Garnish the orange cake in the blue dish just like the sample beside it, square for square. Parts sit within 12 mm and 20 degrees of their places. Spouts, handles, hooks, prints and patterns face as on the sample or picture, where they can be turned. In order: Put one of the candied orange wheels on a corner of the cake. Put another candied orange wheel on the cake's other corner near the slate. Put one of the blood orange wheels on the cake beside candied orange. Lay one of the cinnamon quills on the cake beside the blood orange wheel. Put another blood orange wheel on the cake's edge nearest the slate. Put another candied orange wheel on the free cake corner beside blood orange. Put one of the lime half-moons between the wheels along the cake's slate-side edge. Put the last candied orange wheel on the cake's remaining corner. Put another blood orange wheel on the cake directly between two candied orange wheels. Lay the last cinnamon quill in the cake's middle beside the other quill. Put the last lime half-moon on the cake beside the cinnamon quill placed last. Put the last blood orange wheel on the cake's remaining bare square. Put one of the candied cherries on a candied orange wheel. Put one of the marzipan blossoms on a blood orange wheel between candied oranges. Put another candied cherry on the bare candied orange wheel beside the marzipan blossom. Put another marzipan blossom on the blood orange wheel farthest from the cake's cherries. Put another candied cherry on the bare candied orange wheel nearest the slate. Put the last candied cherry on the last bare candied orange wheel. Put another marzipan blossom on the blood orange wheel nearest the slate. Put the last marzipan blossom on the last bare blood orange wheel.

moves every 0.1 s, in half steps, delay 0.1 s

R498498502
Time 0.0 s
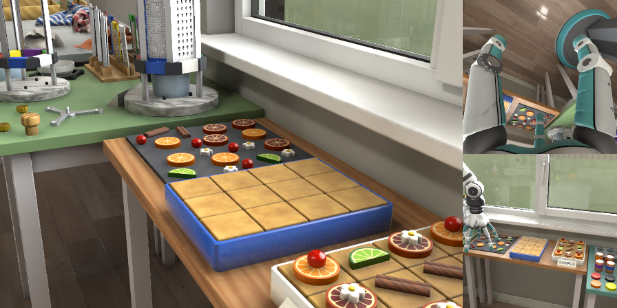C521 R389529424500600500502500600158t500410647i585472647m553573647r447573647l415472647e343388471

B502497502
B506490509
R500500498 B511481517
B517472525
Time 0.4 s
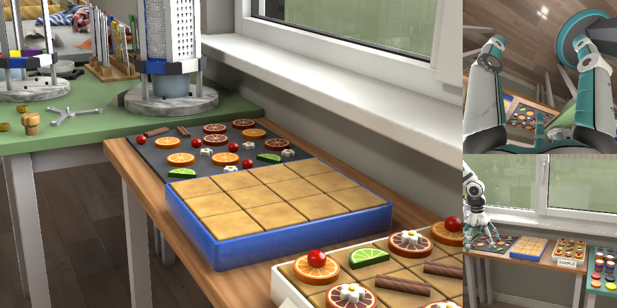C521 R392528424500600500500500600158t500410647i585472647m553573647r447573647l415472647e345388470

B522463532
B527456538
B531451543
B533448547
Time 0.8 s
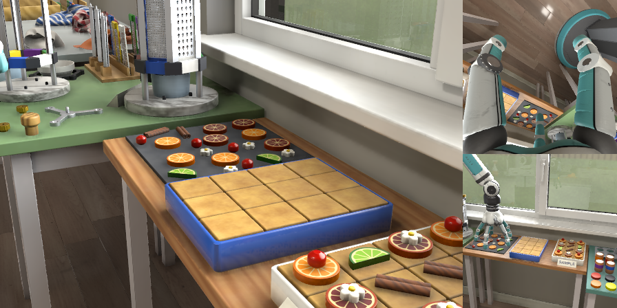C521 R411529416500600500489500599158t500410647i585472647m553573647r447573647l415472647e357388459

B534446549
B535445550
B534446549
B532449546
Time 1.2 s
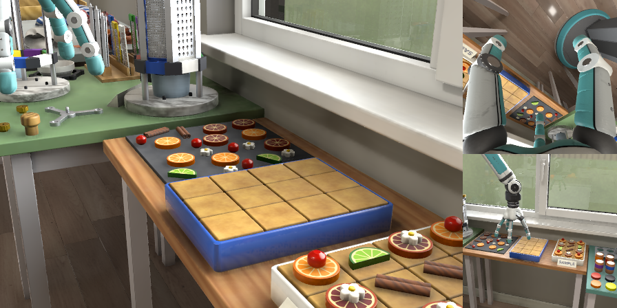C521 R438529411500600500474500597158t500410647i585472647m553573647r447573647l415472647e379388445

B530453542
B526459537
B521466531
B515474524
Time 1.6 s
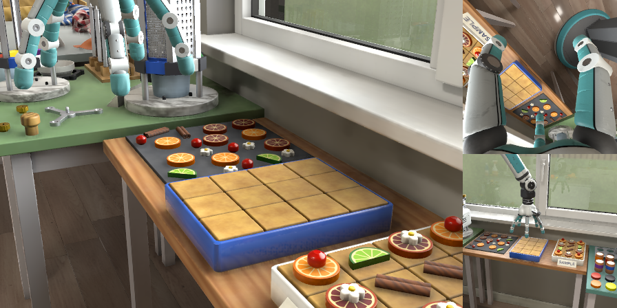C521 R462529409500600500463500593158t500410647i585472647m553573647r447573647l415472647e399388436

B510483516
B505492507
hold
hold
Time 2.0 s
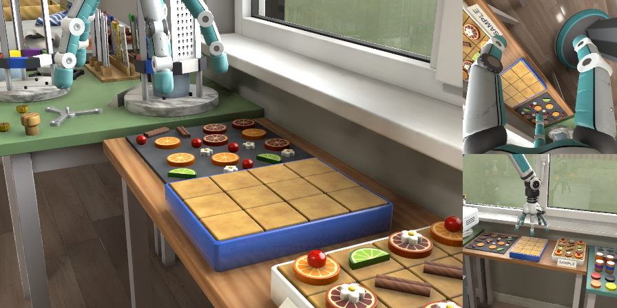C521 R469529410500600500459500591158t500410647i585472647m553573647r447573647l415472647e407388433

hold
hold
R500508516t500501500i499500500m499499500r501499500l501500500
R499516540498500500500t500504500i496501500m497496500r503496500l504501500
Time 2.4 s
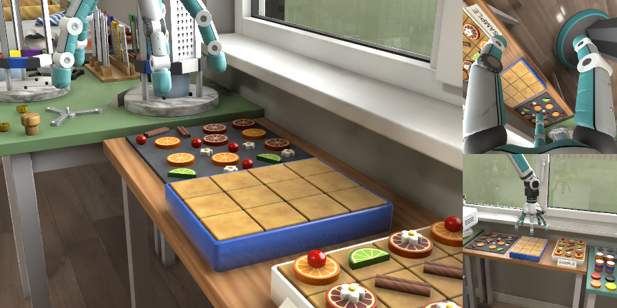C521 R469529410500600500459500591158t500410647i585472647m553573647r447573647l415472647e407388433

R497528566496498497500t500508500i493503500m496494500r504494500l507503500
R495538584494498497500t500510500i491503500m495492500r505492500l509503500
R495542596494500497500t500510500i490503500m494492500r506492500l510503500
R497544600494500497500t500508500i490503500m494491500r506491500l510503500
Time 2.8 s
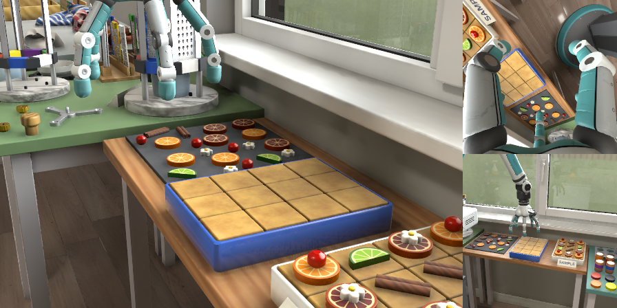C521 R469536425501600496458504591145t500420647i577475647m548565647r452565647l423475647e411389438

R497544600494498497500t500506500i490503500m494492500r506492500l510503500
R497546600496498497500t500505500i490503500m494491500r506491500l510504500
R497546600497500496500t500506500i491503500m494492500r506492500l509503500
R497544598497500496500t500507500i496501500m498497500r502497500l504501500
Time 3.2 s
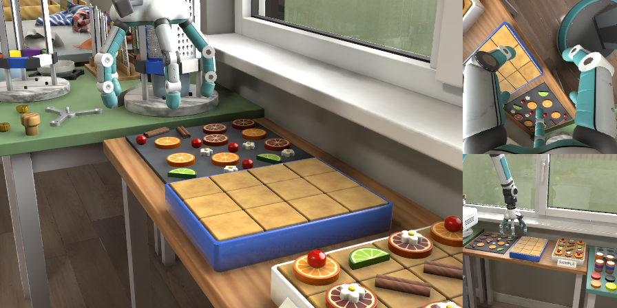C521 R469547448503600492458508590123t500428647i565479647m540555647r460555647l435479647e418393450

R497544598496498497500t500508500i496501500m498497500r502497500l504501500
R497544600496498497500t500498500i497501500m498497500r502497500l503501500
R497546600494498497500t500502500i489504499m493491499r507491499l511504499
R497546598495500495500t500499500i499501500m499500500r501500500l501500500
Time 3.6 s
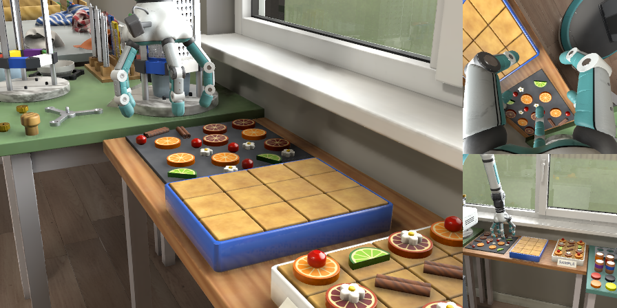C521 R468557470505599488457513589112t500433647i560480647m537551647r463551647l440480647e424401464

R497544598497500496500t500505500m501502500r499502500
R497544598496500497500
R497544598496498497500
R497544596496498497500
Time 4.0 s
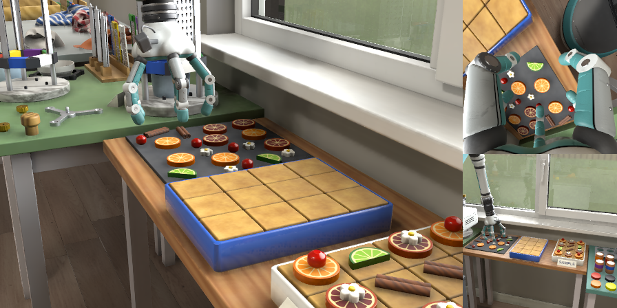C521 R468567493507598483457518588109t500437647i559481647m537551647r463551647l441481647e427411481

R498542591496500497500
R499538581496500497500
R498526558498498498500
R499516536
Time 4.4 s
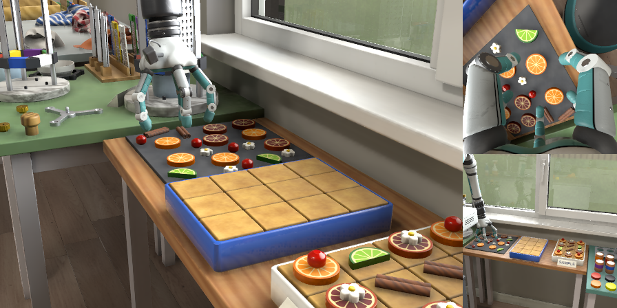C521 R468576512509597479457522587110t500437647i559481647m537551647r463551647l441480647e427422496

R500506516
hold
hold
R499498496
hold
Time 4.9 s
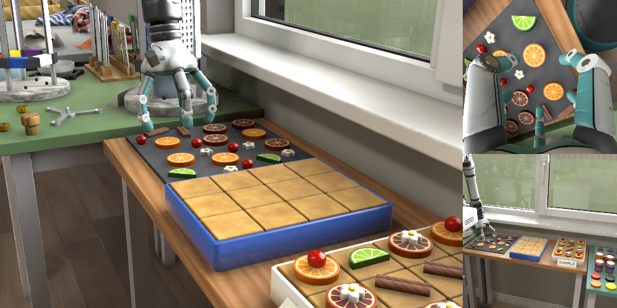C521 R468578516510597480456522587110t500437647i559481647m537551647r463551647l441480647e426425499

hold
R498496498
R499496496
hold
hold
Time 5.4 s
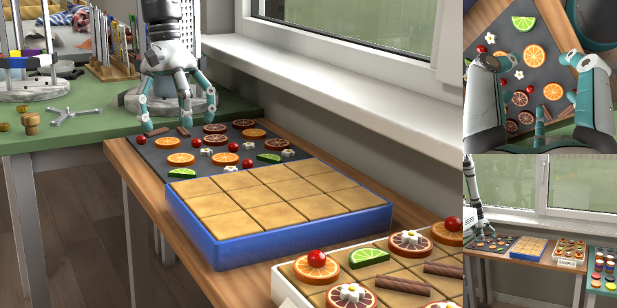C521 R468578515510598480456522587110t500437647i559481647m537551647r463551647l441480647e426425499

R498498498
hold
R498506500
R498522502500500498500
R496536501
R496540499
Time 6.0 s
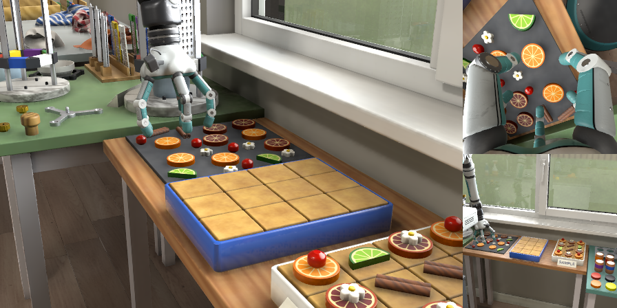C521 R467581516510597480456523587110t500437647i559481647m537551647r463551647l441480647e427427500

R500532498t500503500i497501500m498497500r502497500l503501500
R500522498500500500500t500504500i496501500m497496500r503496500l504502500
R498512498
R498504502t500504500i496501500m497496500r503496500l504502500
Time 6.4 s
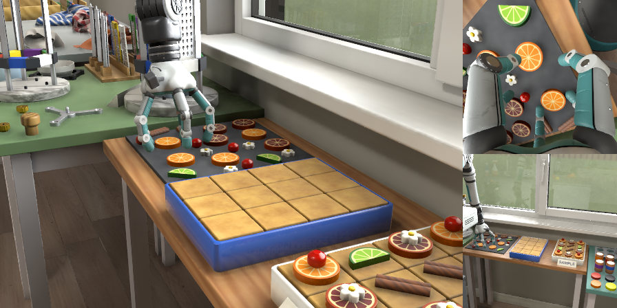C521 R467588516510597480456523587104t500440647i557482647m535548647r465548647l443481647e429433502

R496502501t500504500i495501500m497496500r503496500l505501500
R496502501t500504500l504501500
Rm497498500r503498500
R498502500t500504499i494502499m495495499r505495499l506502499
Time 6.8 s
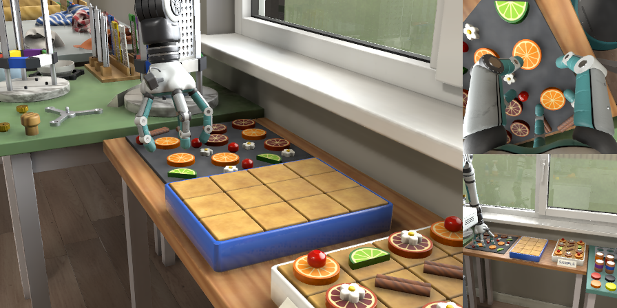C521 R467588517510597480456522587095t500444647i552483647m534544647r467544647l448483647e428434503

R498500500t500504499m495495499r505495499l506502499
R498496498t500501500i500501500m498500500r501500500l500500499
R499488496i503499500l497499500
R499480496m499503501
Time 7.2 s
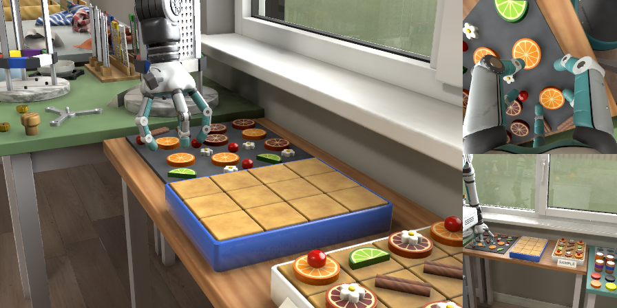C521 R467588517510597480456522587090t500447647i549484646m532542646r468542646l451484646e428434503

R498474498r501502501
R500468500r501501500
R498474498
R498486498m500499500
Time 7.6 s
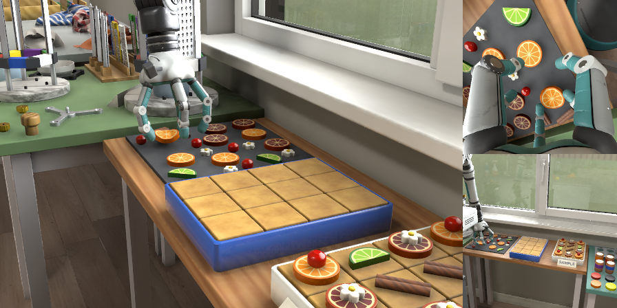C521 R467582517510597480456523587092t500446647i551483646m532544647r468544647l449483646e427430502

Rr500499500
R500498498
hold
hold
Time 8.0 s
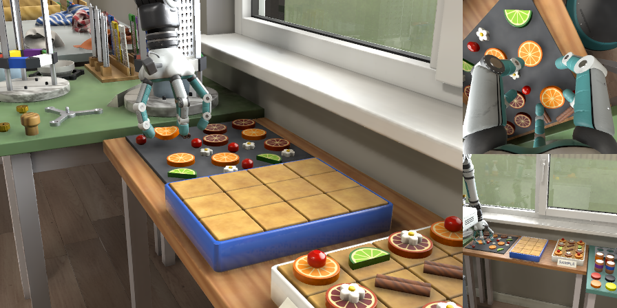C521 R467581517510597480456523587092t500446647i551483646m532544647r468544647l449483646e426428501

hold
R504496482
R509492463
R514490437500502500500
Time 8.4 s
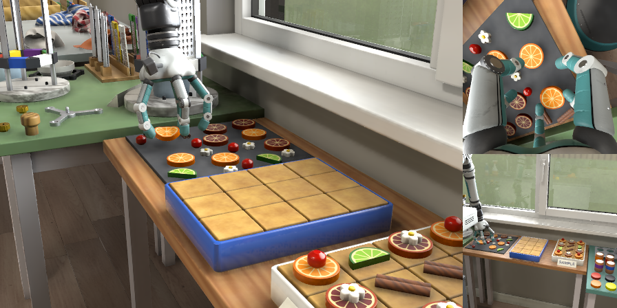C521 R467581515510597480456523587092t500446647i551483646m532544647r468543647l449483646e427428501

R517486416
R521484404500502500500
R523484400
R523486400500502500500
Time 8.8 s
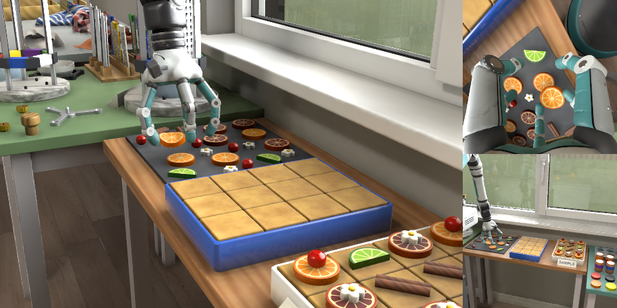C521 R472578496510597480458522588092t500446647i551483646m532544647r468543647l449483646e431424491

R523484400
R524484398
R524484398500502500500
R523486402
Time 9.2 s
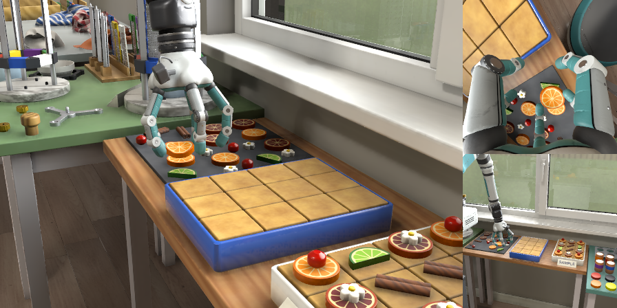C521 R477575474509598480458522588092t500446647i551483646m532544647r468543647l449483646e436420476

R523488406498502500500
R519492414
R518494424498502498500
R515498433
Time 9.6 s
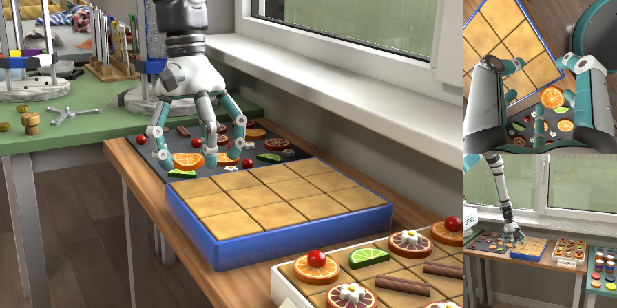C521 R482574454509597480460522589092t500446647i551483646m532544647r468543647l449483646e439418463

R514502443500502500500
R509510459
R506516473
R502518486
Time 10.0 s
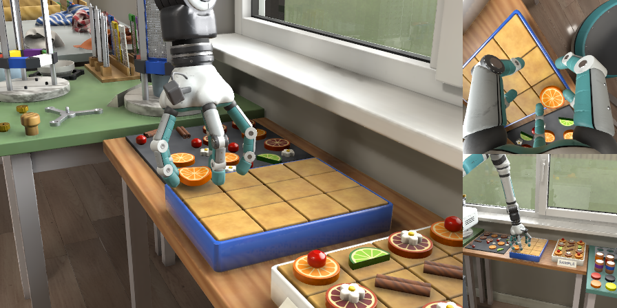C521 R485575443509598480461522589092t500446647i551483646m532544647r468543647l449483646e440419454

R501514494t500498500i501500500m500501500r500501500l498500500
R501506496t500495500i505499500m502504500r498504500l495499500
R501498492t500491500i508498501m504507500r495507500l492497501
Rm505508500r495508500
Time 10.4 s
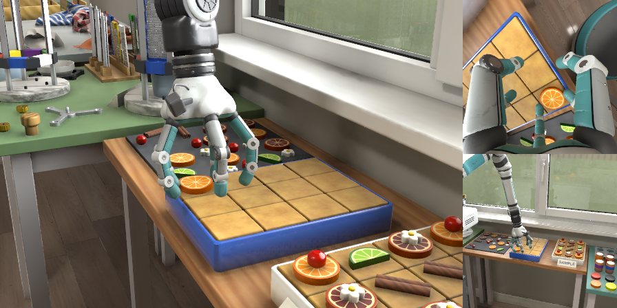C521 R486578442509597479461522589097t500443647i554483646m534546647r467545647l446483646e442422453

Ri505498500m503505500r497505500l495498500
Rm501502500r499502500
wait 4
R498500502
hold
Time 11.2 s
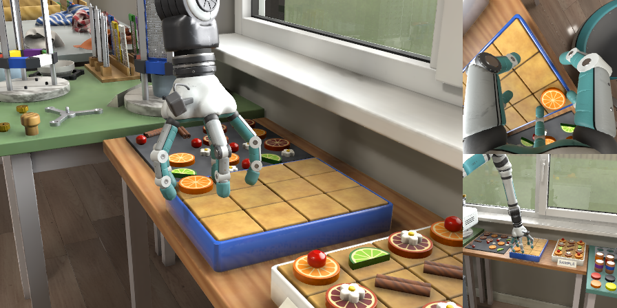C521 R486578441509597479461523589110t500438647i560480647m537551647r463551647l440480647e442422453

hold
hold
R498482502
R499468510
